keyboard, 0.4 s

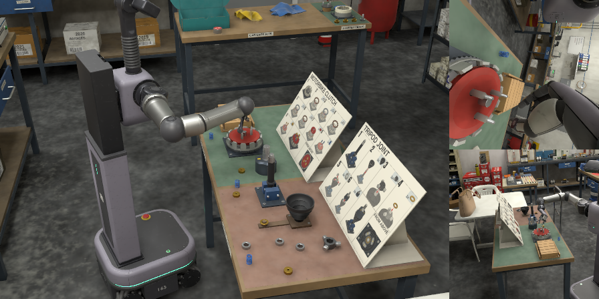R 56 990 1877, 45 72 53, -75 -3 67, 12, tips 12 22 105, 13 57 106, 6 36 62, -8 34 55. Base. Camera 1123, -1 52 86, 100 2 0

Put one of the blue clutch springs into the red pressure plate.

> d1 s1 x1 B -15 -66 -7.3
